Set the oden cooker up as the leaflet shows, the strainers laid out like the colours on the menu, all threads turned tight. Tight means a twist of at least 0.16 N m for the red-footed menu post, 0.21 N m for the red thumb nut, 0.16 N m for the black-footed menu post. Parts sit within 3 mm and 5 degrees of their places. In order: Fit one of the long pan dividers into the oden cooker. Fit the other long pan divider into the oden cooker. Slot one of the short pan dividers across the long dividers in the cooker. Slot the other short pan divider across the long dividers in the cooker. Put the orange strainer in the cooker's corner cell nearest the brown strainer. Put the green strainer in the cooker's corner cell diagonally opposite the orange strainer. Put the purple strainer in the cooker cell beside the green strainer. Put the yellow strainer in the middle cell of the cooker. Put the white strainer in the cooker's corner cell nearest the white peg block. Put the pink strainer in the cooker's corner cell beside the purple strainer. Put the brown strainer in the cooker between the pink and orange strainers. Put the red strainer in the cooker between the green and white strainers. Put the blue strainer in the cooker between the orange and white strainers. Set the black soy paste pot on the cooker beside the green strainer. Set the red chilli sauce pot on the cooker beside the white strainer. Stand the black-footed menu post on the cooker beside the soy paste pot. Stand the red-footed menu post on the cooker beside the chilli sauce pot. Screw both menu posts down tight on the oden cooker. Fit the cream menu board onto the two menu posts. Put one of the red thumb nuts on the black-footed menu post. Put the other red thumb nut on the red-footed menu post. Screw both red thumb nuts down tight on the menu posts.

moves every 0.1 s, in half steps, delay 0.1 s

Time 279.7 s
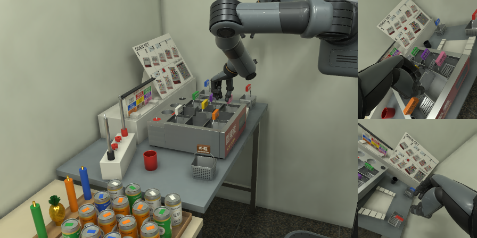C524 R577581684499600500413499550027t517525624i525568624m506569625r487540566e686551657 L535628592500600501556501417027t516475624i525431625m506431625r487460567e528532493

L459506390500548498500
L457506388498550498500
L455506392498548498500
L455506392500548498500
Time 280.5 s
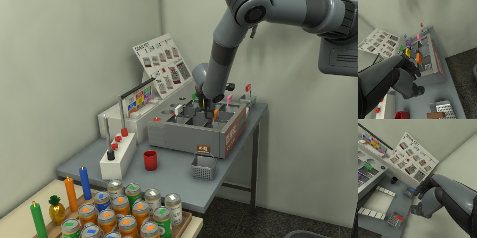C524 R577581684499600500413499550027t517525624i525568624m506569625r487540566e686551657 L517631545499600501485501401027t516475624i525431625m506431625r487460567e537522464

L474558436498528498500e496558484
L486556464498516500500e494550494
L494538488498504500500e496534498
L500518502
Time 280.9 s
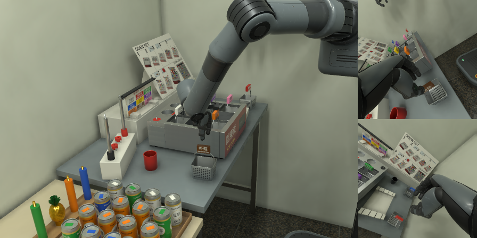C524 R577581684500600500413499550027t517525624i525568624m506569625r487540566e686551657 L512641533500600500467500405027t516475624i525431625m506431625r487460567e537532462

hold
L500500500
hold
hold
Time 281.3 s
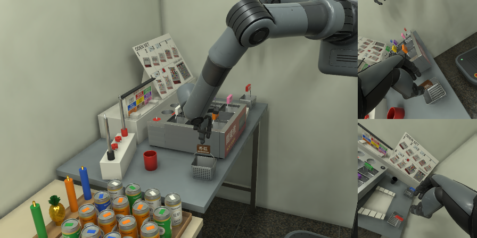C524 R577581684499600500413499550027t517525624i525568624m506569625r487540566e686551657 L512643534500600500468500405027t516475624i525431625m506431625r487460567e536533462

hold
L496522504
L492544508t500497500i500503500m500504500
L494550506t500495500i500505500m500506500
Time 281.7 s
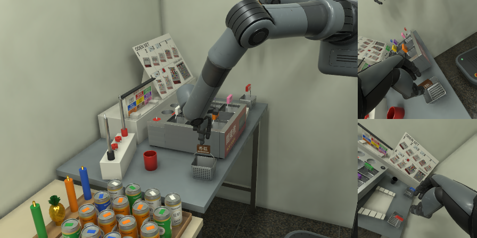C524 R577581684499600500413499550027t517525624i525568624m506569625r487540566e686551657 L511646534500600500468500405027t516475624i525432625m506431625r487460567e535536464

L496542502t500495500m500506500
L500526498t500495500i500505500m500506500
Lt500495500i500505500m500506500
Lt500495500i500505500m500506500
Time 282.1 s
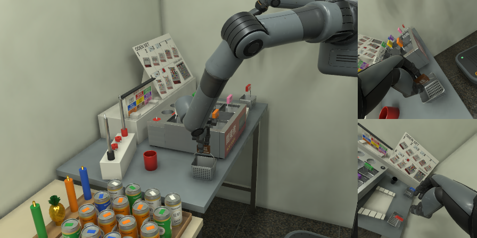C524 R577581684500600500413499550027t517525624i525568624m506569625r487540566e686551657 L510654535500600500468500405014t517469624i525438625m506439625r487460567e534541466

Lt500498500i500505500m500502499
Lt500500499i499505500
Lt501493498i500502499m500505498r500500499
L500500500t502486496i500504498m500507498r500500497
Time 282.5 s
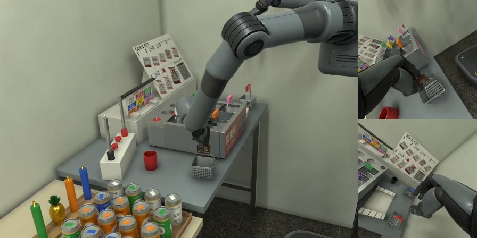C524 R577581684499600500413499550027t517525624i525568624m506569625r487540566e686551657 L511653535500600500468500405010t516469624i524442625m506442625r487460567e534541466

Lt502481494i500506497m500508497
Lr500500497
Li499508497m500508496r500500497e506510492
Lr500500497e510526480
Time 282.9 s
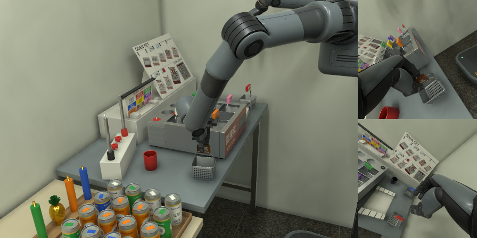C524 R577581684499600500413499550027t517525624i525568624m506569625r487540566e686551657 L511653535500600500468500405008t517466623i525441625m506443625r487460563e535541465

Lr500500497e514528476
Le514530478
L502500500m500508497r500499497e516532476
Le516534478
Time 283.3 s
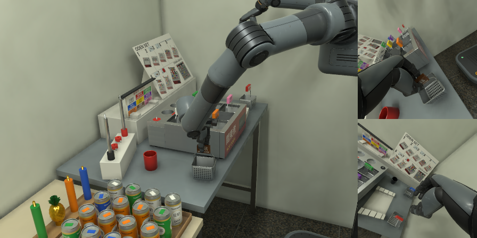C524 R577581684499600500413499550027t517525624i525568624m506569625r487540566e686551657 L510653535500600500468500405008t517466623i525441624m506443625r487460560e538548460

Le516536482
Lr500499499e516532484
Le516536486
L500502500500502500500e518538486
